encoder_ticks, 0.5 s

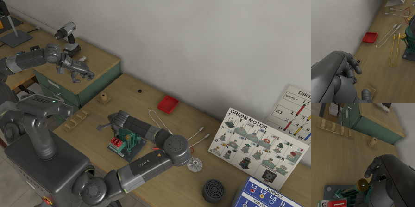R joints 110 33 -105 125 75 -47 40, 367 11 178, -1 0 -100, 49 87 0, 21, tips 17 22 106, 17 72 108, 6 44 75, -10 40 66, -21 39 59. L joints 140 68 -109 114 108 -69 12, 420 247 351, 1 0 -100, -81 58 -1, 20, tips 17 -22 106, 17 -72 108, 6 -43 74, -10 -40 66, -22 -39 60. Torso joints 263. Base. Camera -146 -537 1225, 57 34 -75, 56 -83 5
3299,2422,857,3466,2904,1519,2497,21,17,22,106,17,72,108,6,44,75,-10,40,66,-21,39,59,3640,2819,813,3349,3275,1266,2183,20,17,-22,106,17,-72,108,6,-43,74,-10,-40,66,-22,-39,60,263,0,0,2048

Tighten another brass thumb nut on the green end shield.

3290,2421,853,3466,2891,1521,2502,13,18,27,106,18,67,108,6,44,75,-10,40,66,-21,39,60,3641,2819,813,3349,3275,1266,2183,20,17,-22,106,16,-72,107,6,-44,73,-10,-40,66,-21,-39,60,263,0,0,2048
